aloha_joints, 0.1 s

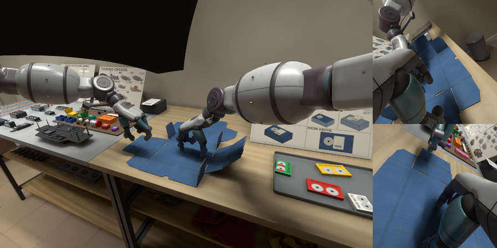R joints 86 38 -100 91 97 -37 -33, 664 -31 873, 0 0 -100, 22 98 0, 54, tips 21 7 154, 21 108 155, 8 54 91. L joints 73 56 -82 97 119 -50 -71, 605 170 917, 2 -20 -98, 1 98 -20, 34, tips 23 -21 138, 24 -95 139, 9 -54 92. Torso joints 548. Base. Camera 116 -264 1279, 82 38 -43, 40 -92 -4
[1.279, 0.978, -1.429, 1.694, 2.072, -0.867, -1.242, 0.28, 0.023, -0.021, 0.138, 0.024, -0.095, 0.139, 0.009, -0.054, 0.092, 1.501, 0.659, -1.749, 1.590, 1.694, -0.649, -0.577, 0.45, 0.021, 0.007, 0.154, 0.021, 0.108, 0.155, 0.008, 0.054, 0.091, 0.548, 0.000, 0.000, 0.000]

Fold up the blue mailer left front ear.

[1.247, 1.030, -1.439, 1.772, 2.061, -0.829, -1.239, 0.29, 0.023, -0.021, 0.137, 0.023, -0.095, 0.140, 0.009, -0.054, 0.093, 1.481, 0.658, -1.745, 1.575, 1.702, -0.635, -0.604, 0.48, 0.022, 0.005, 0.154, 0.021, 0.111, 0.155, 0.008, 0.054, 0.090, 0.546, 0.000, 0.000, 0.000]
